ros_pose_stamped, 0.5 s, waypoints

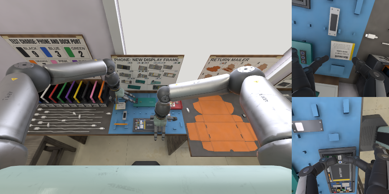R 409 -82 15, 1 0 -100, -100 1 -1, 12, tips 0 -16 129, 23 87 141, 0 14 131, -23 89 140. L 573 185 50, -1 -1 -100, -10 99 -1, 61, tips 0 40 145, 23 -103 129, 0 -38 147, -23 -103 129. Base. Head 0 54. Camera 129 0 721, 59 0 -81, 0 -100 0
right_pose: {position: {x: 0.4092, y: -0.0825, z: 0.0148}, orientation: {x: -0.703, y: 0.711, z: -0.002, w: 0.002}}
right_gripper: {position: 0.0124}
right_thumb: {thumb_x: 0.0000, thumb_y: -0.0164, thumb_z: 0.1292}
right_index: {index_x: 0.0230, index_y: 0.0867, index_z: 0.1406}
right_middle: {middle_x: 0.0000, middle_y: 0.0137, middle_z: 0.1307}
right_ring: {ring_x: -0.0230, ring_y: 0.0885, ring_z: 0.1400}
left_pose: {position: {x: 0.5727, y: 0.1850, z: 0.0496}, orientation: {x: 0.052, y: -0.999, z: 0.005, w: 0.004}}
left_gripper: {position: 0.0607}
left_thumb: {thumb_x: 0.0000, thumb_y: 0.0403, thumb_z: 0.1452}
left_index: {index_x: 0.0230, index_y: -0.1029, index_z: 0.1287}
left_middle: {middle_x: 0.0000, middle_y: -0.0380, middle_z: 0.1465}
left_ring: {ring_x: -0.0230, ring_y: -0.1025, ring_z: 0.1291}
base: {forward: 0.0000, left: 0.0000, turn_left: 0.000}
head: {pan: -0.001, tilt: 0.941}

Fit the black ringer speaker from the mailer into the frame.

right_pose: {position: {x: 0.4093, y: -0.0828, z: 0.0322}, orientation: {x: -0.703, y: 0.711, z: -0.002, w: 0.002}}
right_gripper: {position: 0.0141}
right_thumb: {thumb_x: 0.0000, thumb_y: -0.0164, thumb_z: 0.1291}
right_index: {index_x: 0.0230, index_y: 0.1014, index_z: 0.1298}
right_middle: {middle_x: 0.0000, middle_y: 0.0150, middle_z: 0.1307}
right_ring: {ring_x: -0.0230, ring_y: 0.1015, ring_z: 0.1298}
left_pose: {position: {x: 0.5727, y: 0.1849, z: 0.0495}, orientation: {x: 0.052, y: -0.999, z: 0.005, w: 0.004}}
left_gripper: {position: 0.0608}
left_thumb: {thumb_x: 0.0000, thumb_y: 0.0397, thumb_z: 0.1452}
left_index: {index_x: 0.0230, index_y: -0.1025, index_z: 0.1283}
left_middle: {middle_x: 0.0000, middle_y: -0.0386, middle_z: 0.1463}
left_ring: {ring_x: -0.0230, ring_y: -0.1024, ring_z: 0.1292}
base: {forward: 0.0000, left: -0.0001, turn_left: 0.000}
head: {pan: 0.002, tilt: 0.941}
